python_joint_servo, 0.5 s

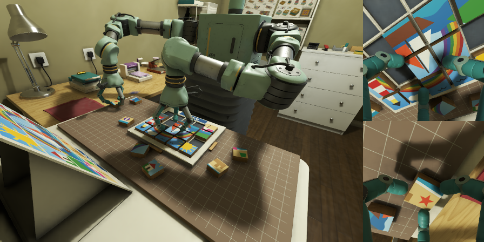R joints 98 57 -114 106 -117 86 -65, 468 -336 26, 0 -1 -100, -3 -100 1, 48, tips 0 -32 133, 28 17 133, -28 16 133. L joints 76 19 -77 101 -146 124 129, 469 36 59, 1 -1 -100, -4 100 -1, 61, tips 0 38 140, 34 -19 140, -34 -19 141. Torso joints 309. Base. Camera 845 359 377, -68 -52 -52, -63 78 4
right.servo_j([1.704, 0.992, -1.986, 1.843, -2.036, 1.503, -1.140])
right.gripper.move(0.048)
right.move_thumb(0.000, -0.032, 0.133)
right.move_index(0.028, 0.017, 0.133)
right.move_middle(-0.028, 0.016, 0.133)
left.servo_j([1.326, 0.323, -1.350, 1.769, -2.540, 2.163, 2.260])
left.gripper.move(0.061)
left.move_thumb(0.000, 0.038, 0.140)
left.move_index(0.034, -0.019, 0.140)
left.move_middle(-0.034, -0.019, 0.141)
torso.move(0.309)
base.move(0.000, 0.000, 0.000)

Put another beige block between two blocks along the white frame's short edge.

right.gripper.move(0.029)
right.move_thumb(0.000, -0.023, 0.130)
right.move_index(0.016, 0.009, 0.127)
right.move_middle(-0.016, 0.009, 0.127)
left.servo_j([1.382, 0.332, -1.366, 1.547, -2.473, 2.093, 2.023])
left.gripper.move(0.080)
left.move_thumb(0.000, 0.048, 0.147)
left.move_index(0.042, -0.024, 0.146)
left.move_middle(-0.042, -0.024, 0.147)
